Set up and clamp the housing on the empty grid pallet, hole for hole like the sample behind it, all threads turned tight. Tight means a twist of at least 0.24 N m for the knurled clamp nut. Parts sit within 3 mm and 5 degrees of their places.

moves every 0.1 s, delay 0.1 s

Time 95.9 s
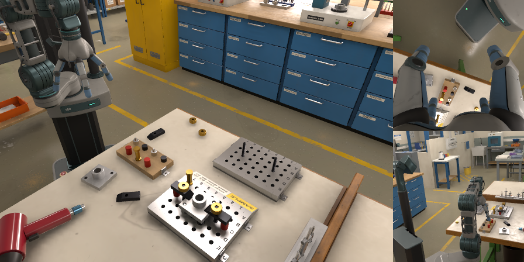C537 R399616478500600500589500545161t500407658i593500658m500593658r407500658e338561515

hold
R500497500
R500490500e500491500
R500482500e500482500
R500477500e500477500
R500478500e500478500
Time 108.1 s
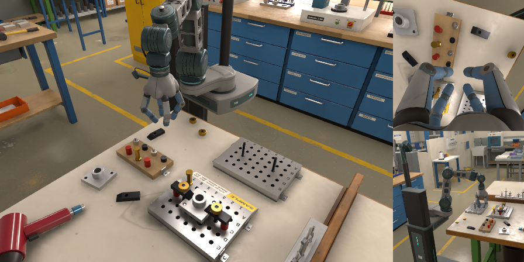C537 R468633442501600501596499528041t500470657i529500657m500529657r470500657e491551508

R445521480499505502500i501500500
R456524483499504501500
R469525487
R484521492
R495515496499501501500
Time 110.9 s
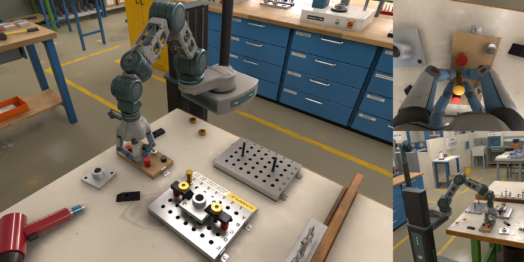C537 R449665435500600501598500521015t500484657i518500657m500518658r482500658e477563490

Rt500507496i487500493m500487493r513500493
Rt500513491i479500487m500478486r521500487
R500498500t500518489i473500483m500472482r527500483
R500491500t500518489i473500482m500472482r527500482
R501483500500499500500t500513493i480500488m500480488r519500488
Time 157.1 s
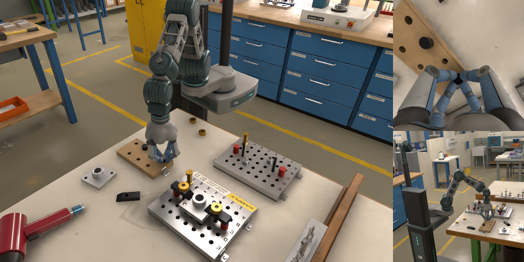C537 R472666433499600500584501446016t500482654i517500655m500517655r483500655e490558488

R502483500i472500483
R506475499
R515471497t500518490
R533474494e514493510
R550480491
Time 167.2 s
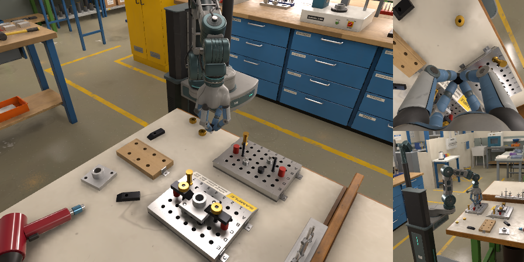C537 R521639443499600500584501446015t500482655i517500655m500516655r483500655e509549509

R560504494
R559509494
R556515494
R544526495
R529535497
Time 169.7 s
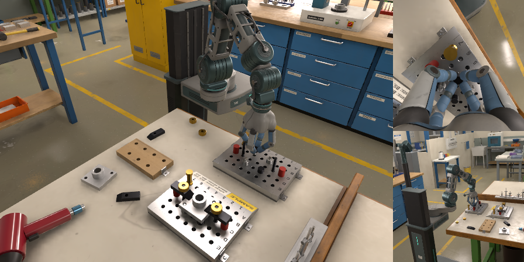C537 R554661440501600498585498447015t500482655i517500655m500516655r483500655e527552492

R500505500t500514493i473500482r527500481
R500507500
R500500500
hold
hold
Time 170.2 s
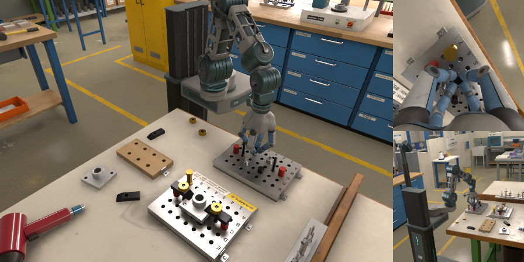C537 R554661440501600498585498447015t500482655i517500655m500516655r483500655e527552492

hold
hold
hold
R500498501
R500496501
R500495500
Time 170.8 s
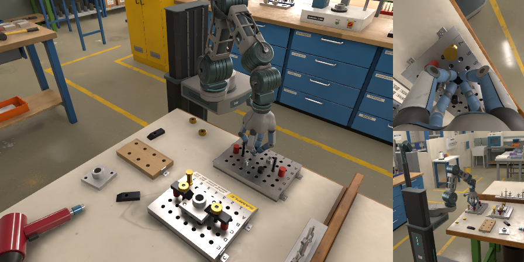C537 R554661440501600498585498447015t500482655i517500655m500516655r483500655e527552492

R501496500
hold
R501502501
R500504500
R500505500
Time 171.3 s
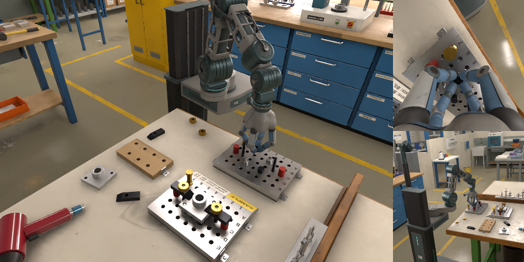C537 R554661440501600498585498447015t500482655i517500655m500516655r483500655e527552492

R500504500
R500504500
R500505501
R500506501
R500505501
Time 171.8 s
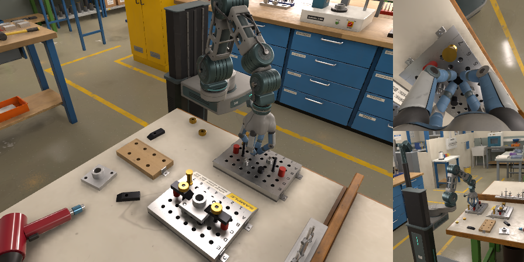C537 R554663440501600498584498447015t500482655i517500655m500516655r483500655e528552491

R500505501
R500504501
hold
R500501501
hold
hold
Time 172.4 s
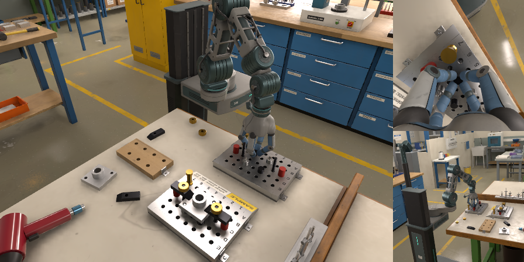C537 R554665440501600498585498447015t500482655i517500655m500516655r483500655e528553490

Rt500508496i483500490m500483490r517500490
R500499501t500501500i497500499m500497499r503500499
R500498501t500498500i502500500m500502500r498500500
R500498501t500496500i504500500m500504500r496500500
R500498501t500492500i508500500m500510500r491500500
R500496500t500487501i513500501m500516501r486500501
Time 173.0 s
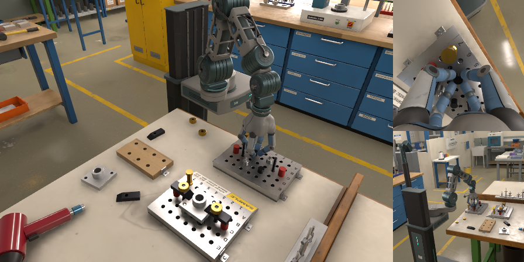C537 R554664440501600498585498447025t500477655i522500655m500521655r478500655e528552491

R500488500t500490502i511500502m500513502r488500502
R500479500i508500502
R500467500t500498501
R497461499
R482465496500499500500
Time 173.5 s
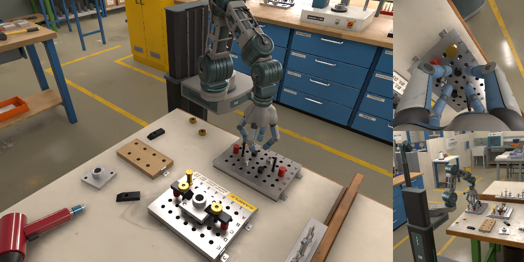C537 R554651440501600497585498447048t500467657i533500657m500533657r467500657e524550498

R464474494500498500500i501500500
R449484491501497500500
R442491490501497500500
R440497489500496500500
R439499490500495500500
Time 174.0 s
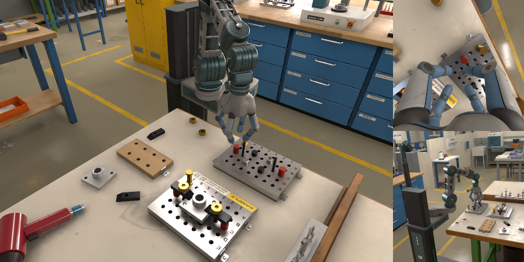C537 R528643435502600498587497452048t500467657i534500657m500533657r467500657e513550502

R439499490500495501500
R439500490500495501500
R440500489500495501500t500499500
R440500489500495501500
R440500490500495501500
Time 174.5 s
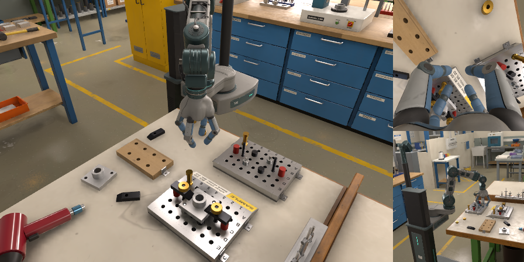C537 R496643429502600499592498460048t500466657i534500657m500533657r467500657e502552497

R440500490500495501500
R439500490500495501500
R439500489500495501500
R440500489500496501500e469515485
R440500490500496501500
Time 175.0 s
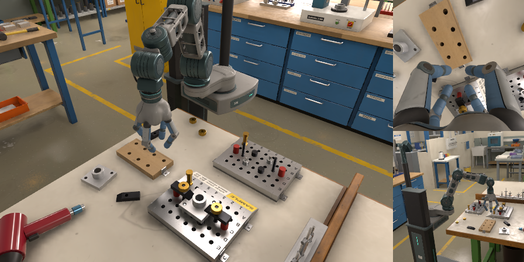C537 R463642424501600500595499469049t500466657i534500657m500533657r467500657e488558488

R440500490499495501500
R440501489499495501500
R440504489500495501500
R441507490500495501500
R447515490499495501500
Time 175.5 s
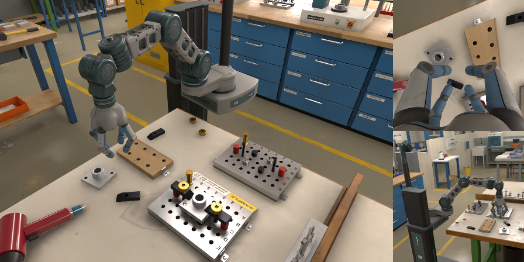C537 R431644418501600501598499478049t500466657i534500657m500533657r467500657e470573478

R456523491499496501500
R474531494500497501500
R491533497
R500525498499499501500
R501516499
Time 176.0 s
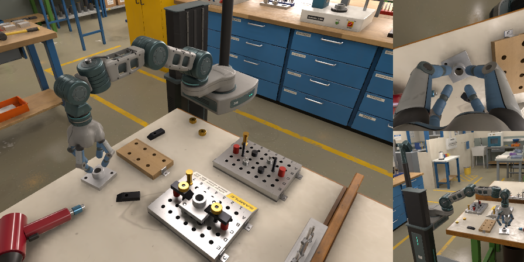C537 R419658416501600500599499483049t500466657i534500657m500533657r467500657e462587473

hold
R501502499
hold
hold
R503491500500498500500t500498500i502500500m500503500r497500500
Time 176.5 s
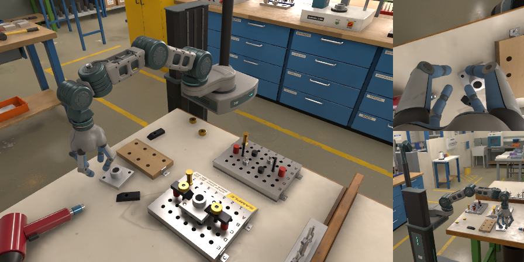C537 R419660416500600500599500483049t500466657i534500657m500533657r467500657e462587473

R508484501500496500500
R517490502500494500500m500502500
R522502503500492500500
R516511502500493500500
R506512501500495500500
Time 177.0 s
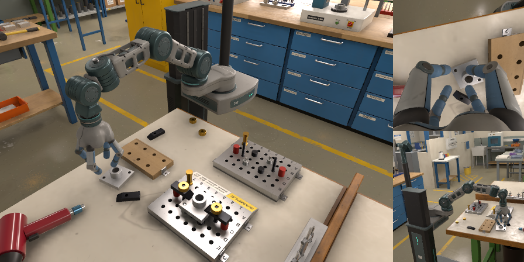C537 R426659417500600500600500494053t500464657i536500657m500536657r464500657e467579475

R501508500
hold
hold
hold
R503491500
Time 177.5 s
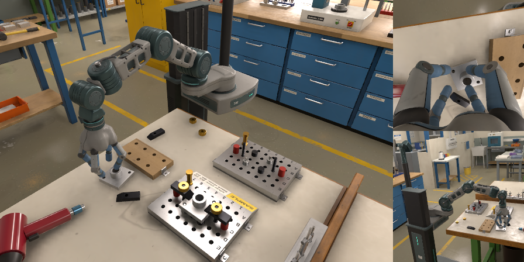C537 R426661417500600500600500496053t500464657i536500657m500536657r464500657e466580475

R507484501
R516490502e508488506
R522502502e510488505
R516510501e506495502
R507511500501499500500e501502499
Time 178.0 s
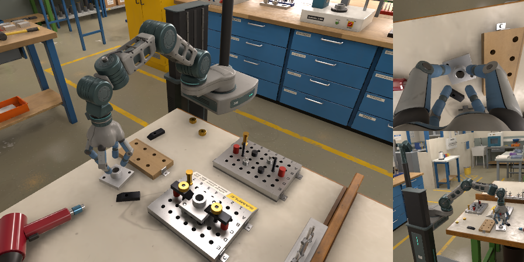C537 R433658417500600500600500496053t500464657i536500657m500536657r464500657e470575477

R500508500
R500503500500500500500
hold
R500499500
hold
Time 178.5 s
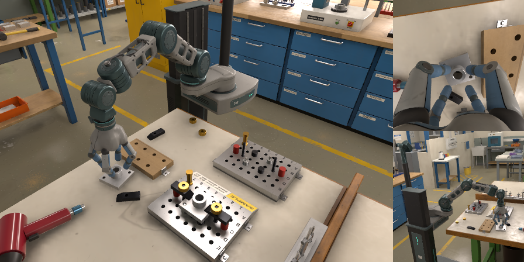C537 R434661417500600500600500496053t500464657i536500657m500536657r464500657e470576476

hold
R499509500i499500500m500499500
R499518500t500503499i494500498m500494498r506500498
R499519500t500499500i499500500m500499500r500500501
R500514500499500501500t500504499i493500498m500493498r507500498
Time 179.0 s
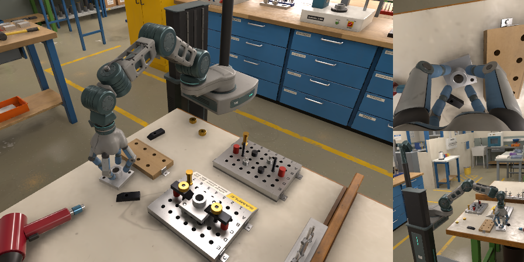C537 R434666417500600501600500496049t500465657i533500657m500533656r467500656e469578475

Rt500508498i487500496m500488496r512500496
R500502500t500501500i498500500m500498500r502500500
Rt500498502i506500502m500506502r495500502
Ri509500503m500509503r493500503
Rt500504501i499500502m500499502r501500502
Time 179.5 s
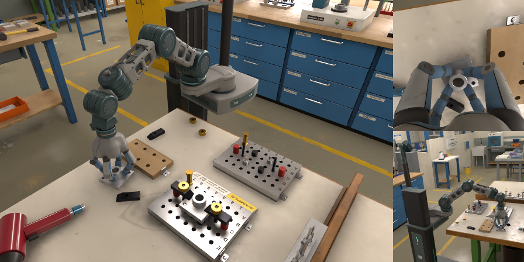C537 R434668417499600500600501496048t500466658i533500657m500533657r467500657e469578475

Rt500510500m500491501r509500501
Rt500506500i494500500m500493500r506500500
Rt500506499i493500499m500494499r507500499
Rt500504498i493500497m500493497r506500497
Rt500511495i484500493m500483492r516500493
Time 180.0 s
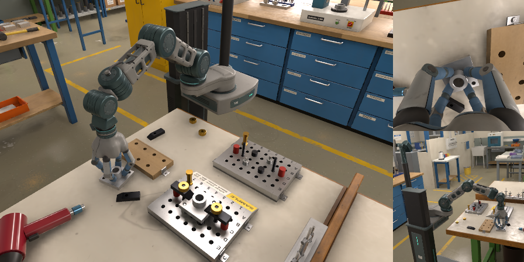C537 R434668417499600500600501496036t500473658i528500658m500528658r473500658e469578475

R500498500t500513494i481500491m500480490r519500491
R501487500r519500491
R502473500500501500500t500514493i479500490m500477489r522500489
R508456501500502500500t500517492i475500487m500474486r525500487
R517446502500502500500t500519490i471500484m500470483r529500484
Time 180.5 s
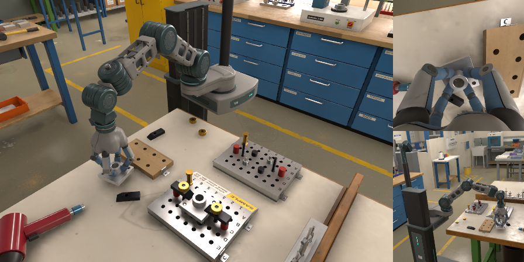C537 R435658417499600500600501495033t500474657i527500657m500526657r474500657e471574477

R532447503500502500500t500521489i469500482m500467481r531500482
R545455504500502499500i468500482r532500481
R555469505501502499500m500467480
R562481506501503500500
R565492506500503500500
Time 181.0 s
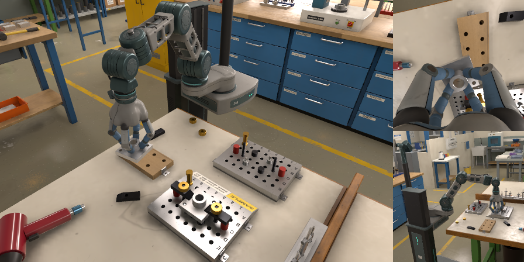C537 R459638420499600500600501490033t500475656i526500657m500526657r474500657e486560486

R566497506500502500500e527486515
R565499506501502499500
R565499507501503499500
R567499506500503499500
R567499506500502499500
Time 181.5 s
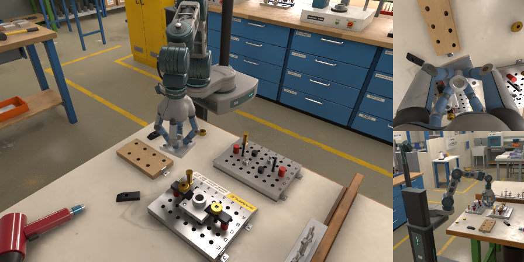C537 R494638423499600499599501485033t500475656i526500657m500526657r475500657e501554493

R565499506500502499500
R564499506501502500500
R565499507501503500500
R566500507
R565502506500502499500
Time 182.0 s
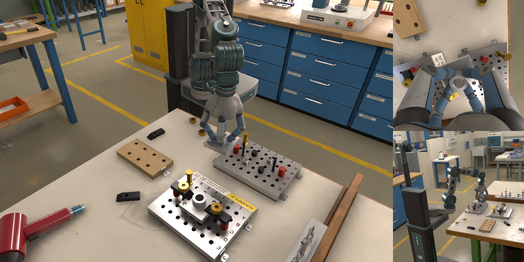C537 R528638427499600500598501481033t500475656i526500657m500526657r475500657e514552494

R563505506500503499500
R557513505
R547520505500502500500
R527526503
R509526501500501499500
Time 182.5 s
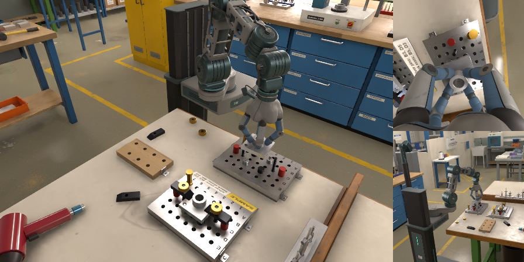C537 R555647430499600500597501477033t500475656i526500657m500526657r475500657e527553489

R499520500
R498513500
hold
R499501500
hold
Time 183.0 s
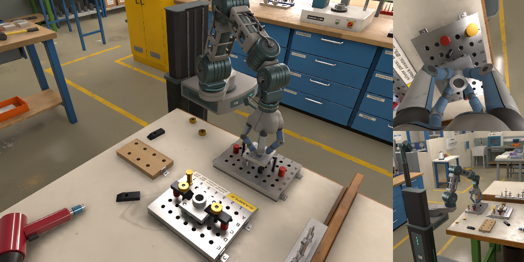C537 R555653430500600500597500476033t500475656i526500657m500526657r475500657e528554487

hold
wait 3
R500499500500501500500
R500499500500502500500
R500500499500503500500
R500500499500504500500
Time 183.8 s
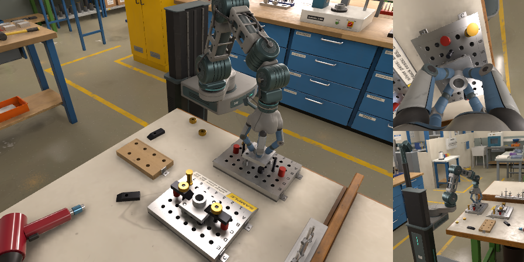C537 R555653429500600500597500475033t500475656i526500657m500526657r475500657e528554487

R500501499e498502498
R500502500e498502498
R500503501e499501498
R500504500
R500504500
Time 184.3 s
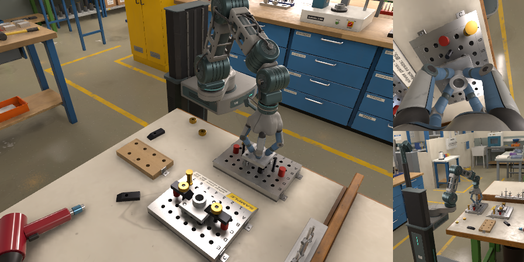C537 R555655429500600500596500472033t500475656i526500657m500526657r475500657e527554486

R500504500m499466480
R500504500
R500504501
R500503501
hold
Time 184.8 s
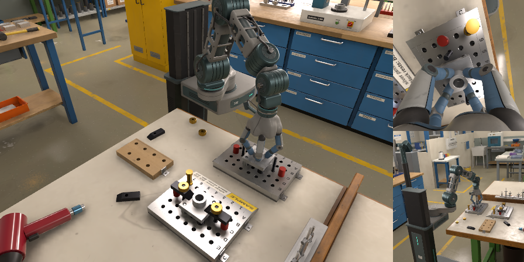C537 R555658429500600500596500472033t500475656i526500657m500526657r475500657e528555485

hold
Rt500511495i483500492m500482491r517500492
R500499500t500499500i501500500m500499500r501500500
Rt500498500i502500500m500502500r498500500
R500498500t500496500i504500500m500504500r496500500
R500498500t500490500i510500500m500511500r489500500
R500496500t500488501i511500500m500512500r488500500
R500487500t500492501i508500500m500508500r491500500
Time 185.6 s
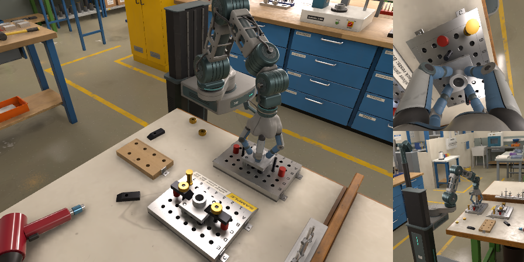C537 R555657429500600500596500472053t500464657i535500657m500536658r465500657e527555485

R499478500r496500500
R493473498500501500500
R483473494500503500500
R465480489500504501500
R449488484500504501500
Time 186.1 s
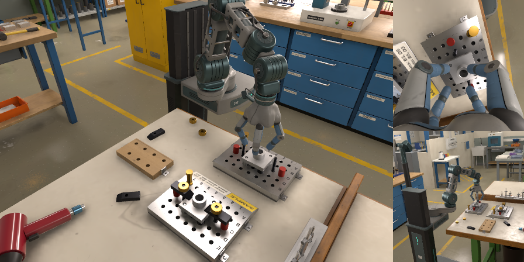C537 R547644427500600499595500468059t500461658i539500657m500539657r461500657e523553490

R440495481501505500500
R439498480500506500500
R439499480500506500500
R439500481500506500500
R439500481500507500500
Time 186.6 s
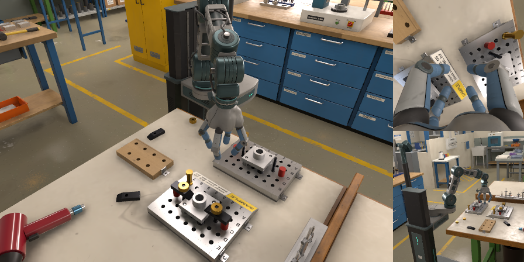C537 R515643416500600500591500459059t500461658i539500657m500539657r461500657e511555484

R439500480499507501500
R439500480499506501500
R439500480500506501500
R439501480500506500500e471520480
R440502481499506500500e470523480
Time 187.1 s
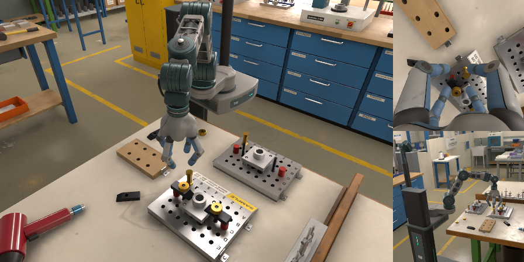C537 R483643405500600501586500449059t500461658i539500657m500539657r461500657e498563474

R440507481499506501500e471528478
R442514481499506501500
R448527483500506501500
R457537486500505500500
R473541490499504501500
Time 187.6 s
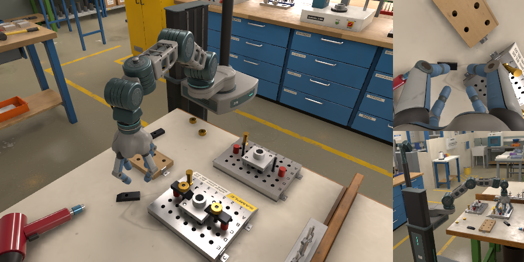C537 R454653396500600501580500440059t500461658i539500657m500539657r461500657e483583461

R486539494499503501500
R496528497
R500518498
R502508499
R501502500
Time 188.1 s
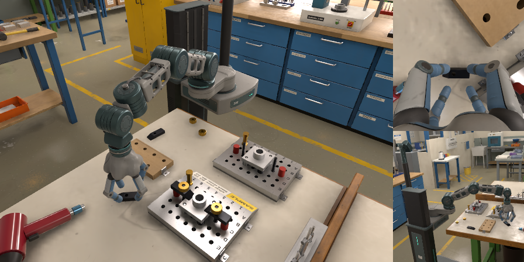C537 R450667395500600501578501438059t500461658i539500657m500539657r461500657e480589459

hold
hold
R501506501t500503499i497500499m500496499r503500499
R500512502t500506498i492500498m500492498r508500498
R500513502499501500500t500502500i498500500m500497500r503500500
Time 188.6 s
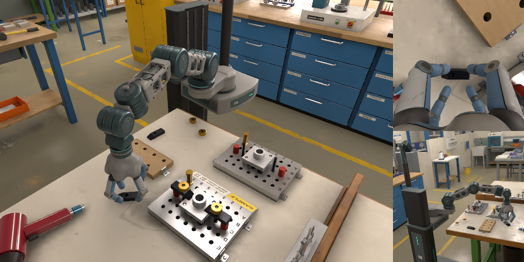C537 R450669395500600500578501438054t500464657i537500657m500536657r463500657e480589459

R500510501t500499501i501500501m500501501r499500501
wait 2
R500500500
Rm500501500
Rt500507500i494500500m500495500r506500500
Rt500511500i489500500m500493500r511500500
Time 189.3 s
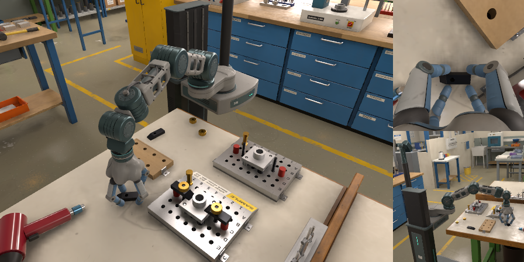C537 R450672395500600499578500437055t500463658i537500657m500537658r463500658e480589459

Rt500503499i496500499m500495499r504500499
Rt500508496i486500495m500485495r514500495
Rt500515492i477500488m500475488r524500488
Rt500521490i470500484m500469483r531500483
R500497500t500519491m500471484
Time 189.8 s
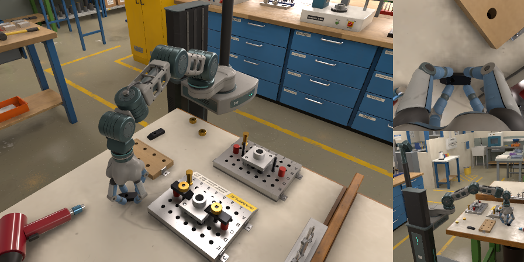C537 R450672395500600499578500437037t500472656i528500656m500528656r472500656e480589459

R500487500500501500500m500472485r528500485
R502473500500503500500
R506457501500506500500t500517492
R512446502500508500500
R523444504500509500500
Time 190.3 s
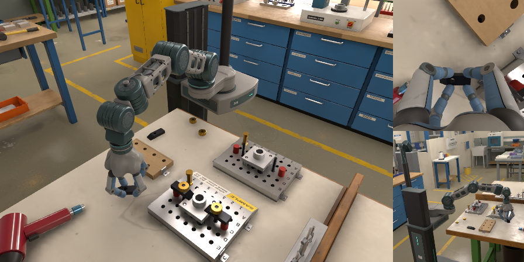C537 R451659395500600499574500432036t500472655i527500655m500527656r473500656e483582461

R535449506500509500500
R548461509500510500500e525468516
R557473511501510499500
R561485512501510499500
R564494511501510500500
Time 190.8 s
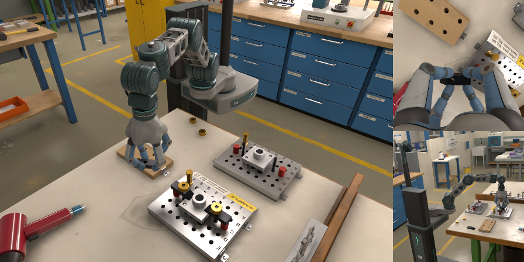C537 R474638400500600499560500420036t500473655i527500655m500527656r473500656e497566470

R565499511500510500500
R564499511500510499500
R563499512500510499500i473499485r527499485
R564500511501510500500i473499485r527499485
R564500511501510500500i473498485r527498485
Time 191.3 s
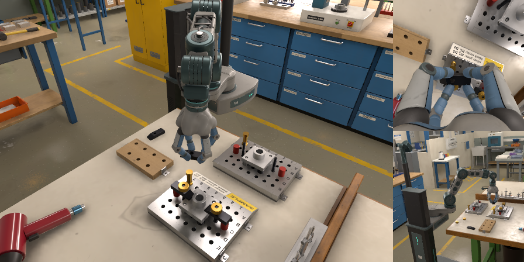C537 R508637406499600499544499410036t500473655i527500655m500527656r473500656e513558478

R564499511500510499500i473498485r527498485
R563499512500510499500i473498485r527498485
R563499512500510500500i473498485r527498485e525497504
R563501511500510500500i473498485r528498485
R562503511500510499500i473498485r528498485
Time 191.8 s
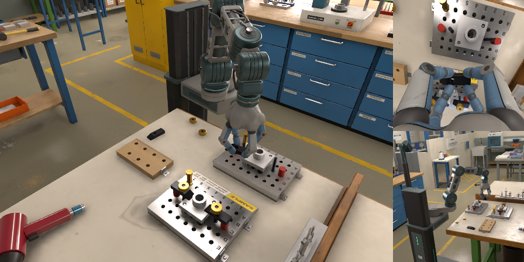C537 R542637412499600499527499404036t500473655i527500655m500527656r473500656e528555481

R561507511500509499500i473498485r527498485
R556512510501508500500i473498485r527498485
R537519507501506500500i473498485r528498485
R519522503500504499500i473498485r528498485
R505518502i473498485r528498485
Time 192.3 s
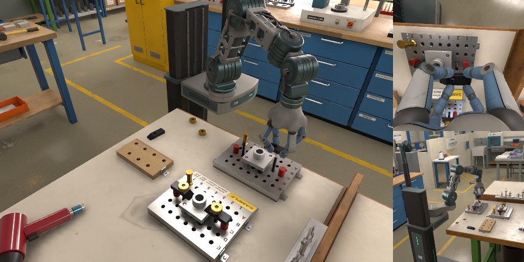C537 R568644417499600500512500401036t500473655i527500655m500527656r473500656e541557479

R501511501500501499500i473498485m500472484r528498485
R500505500i473497486r528497485
Rt500517493i473497486r528497485
Ri473497486r528497485
R499499500i473497485r528497485
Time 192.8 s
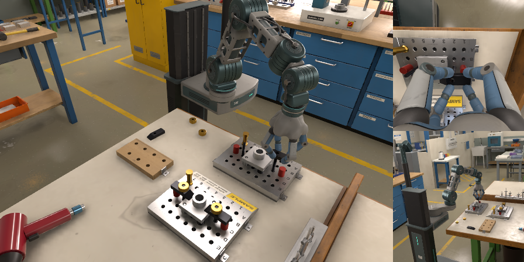C537 R569649417500600500511500401036t500472655i527500655m500527656r473500656e541557478

Ri473497485r528497485
Ri473497485r528497485
Ri473497485m500472485r528497485
Rt500517492i473497485r528497485
Ri473497485r528497485
Ri473497485r528497485
R500500500i473497485r528497485
R500501500i473497485r528497485
R500502500500499500500i473497485r528497485
R500503500i473497485r528497485
